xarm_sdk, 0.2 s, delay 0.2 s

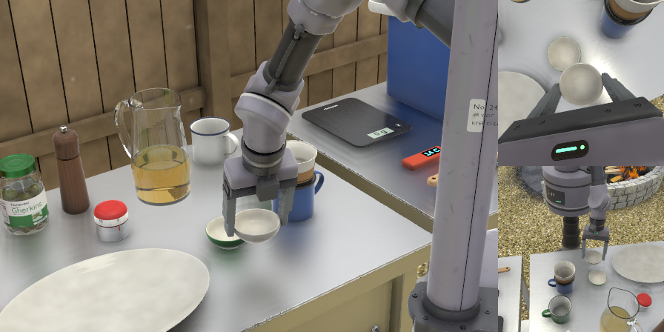R 393 433 985, 26 14 -96, 48 -88 0, 84. Camera -698 209 1708, 86 18 -48, 19 -98 -3
arm.set_servo_cartesian([392.9, 432.8, 985.4, 179.7, -17.0, 29.0])
arm.set_gripper_position(651)

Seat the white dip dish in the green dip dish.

arm.set_servo_cartesian([400.0, 443.5, 985.7, 180.2, -17.0, 30.7])
arm.set_gripper_position(633)
